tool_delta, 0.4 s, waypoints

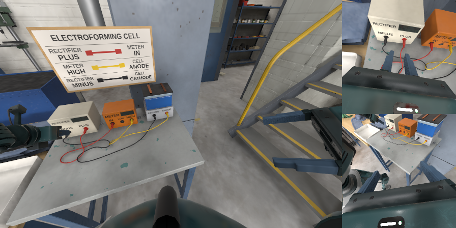R 235 207 166, -78 52 35, 37 -7 93, 110. L -454 359 314, -15 71 69, 98 1 20, 28. Base. Camera 488, 0 63 78, 100 0 0

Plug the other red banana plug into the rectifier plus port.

R500500500 L498494481498501502500 B500500500
